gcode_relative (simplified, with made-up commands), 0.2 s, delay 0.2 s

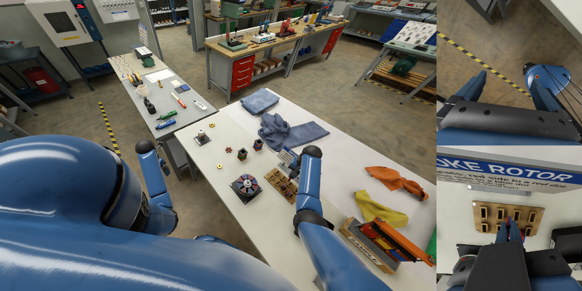R 626 -206 96, 0 0 -100, -24 -97 0, 8. L 342 495 131, 5 4 -100, -7 -100 -5, 94. Base. Camera 100 30 862, 57 25 -78, 40 -92 0

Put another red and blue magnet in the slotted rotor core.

T1 G91 G1 X-21.8 Y30.5 Z19.6 A0.1 B-0.2 C23.1 S0.3
